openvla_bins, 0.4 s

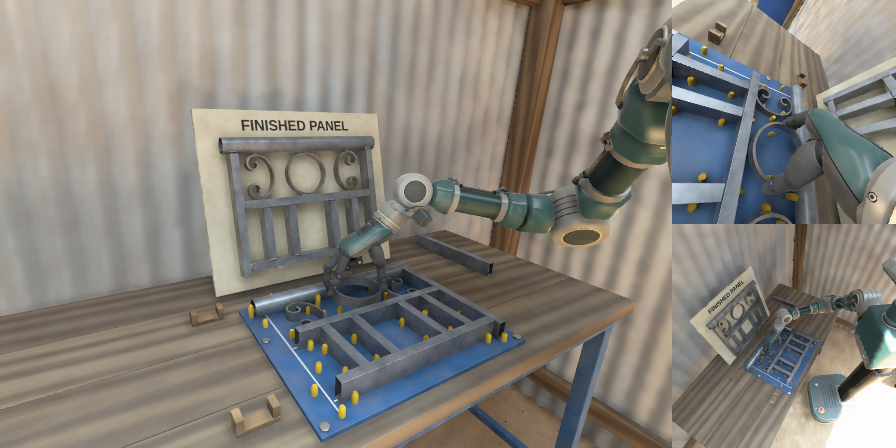R 45 128 744, -3 96 29, -98 3 -19, 94, tips 15 -6 124, 24 104 125, 6 102 126, -10 42 56, -22 42 51. Base. Camera 400, 3 -95 -30

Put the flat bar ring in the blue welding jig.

128 136 130 128 128 128 211 128 128 128 127 128 127 128 128 128 128 128 128 128 128 128 128 128 128
